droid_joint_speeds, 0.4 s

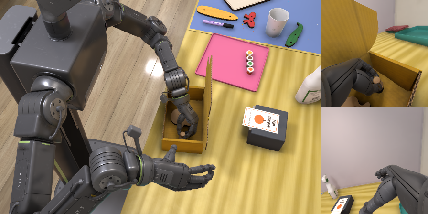R joints 23 70 13 127 78 -67 80, 474 -279 410, 37 74 -56, 91 -40 9, 81, tips 13 -10 103, 18 89 104, 3 90 105, -11 90 102, -24 88 86. L joints 31 36 -60 117 34 -55 58, 424 -9 41, -16 -47 -87, -95 32 0, 12, tips 12 -26 105, 18 -52 106, 4 -49 105, -11 -43 102, -24 -46 92. Torso joints 782. Base. Camera 479 -613 1091, -13 55 -82, 98 22 0

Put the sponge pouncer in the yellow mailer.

[-0.01, 0.00, 0.01, 0.00, 0.00, 0.00, 0.00, 0.00, 0.000, 0.000, 0.000, 0.000, 0.000, 0.000, 0.000, 0.000, 0.000, 0.000, 0.000, 0.000, 0.000, 0.000, 0.000, 0.09, 0.08, 0.07, 0.18, 0.12, -0.16, 0.04, 0.69, 0.000, 0.013, 0.001, 0.000, -0.013, 0.000, 0.000, -0.018, -0.001, 0.000, -0.024, 0.000, -0.001, -0.023, 0.000, 0.000, 0.000, 0.000, 0.000]
